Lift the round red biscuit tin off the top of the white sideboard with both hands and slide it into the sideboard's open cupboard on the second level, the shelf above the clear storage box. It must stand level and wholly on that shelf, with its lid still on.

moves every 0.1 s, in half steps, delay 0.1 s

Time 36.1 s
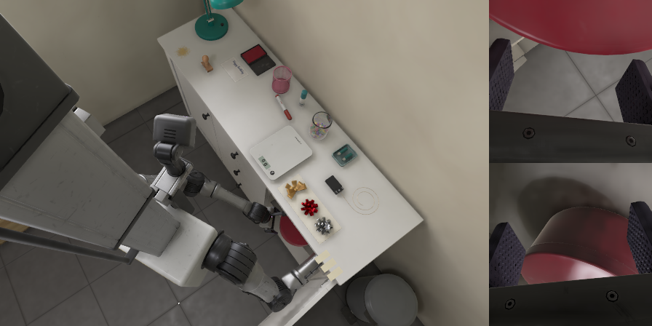C569 R587878310511592537480539410094e519835243 L527891324550586490483499401094e432825356

R481476485508506466500 L493496498
R474476483506504465500 L492496496500502500500
R464474480504502465500 L492496496
R450476474499498465500 L492494494500502500500
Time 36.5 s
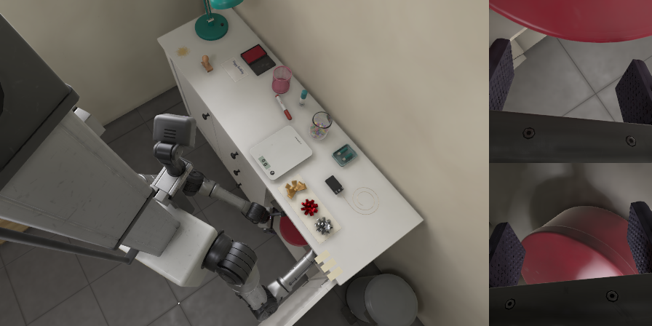C569 R582873306535584541488548413094e505837236 L525890323550586490482499402094e430825357

R436478470495494466500 L491494492500504500500
R425482469492490469500 L488494489500506500500
R421486470488488470500 L486492490500506500500
R423492474487484473500 L488490489500508500500
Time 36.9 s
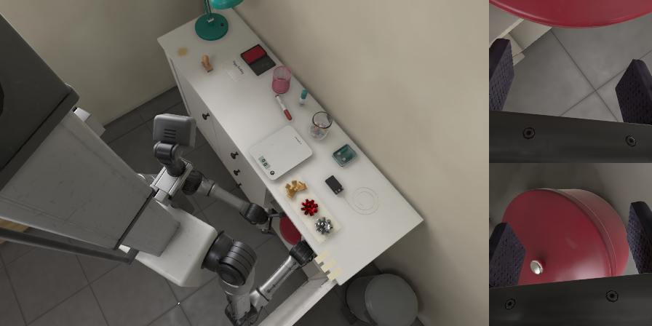C569 R568868299553575540504545411094e486836227 L523889322550586488479499402094e429826359

R424500478485480473500 L491492490500508500500
R427506481484478476500 L492492488500508500500
R432512484485476480500 L491490486500510500500
R438518488486474481500 L489490487500512500500
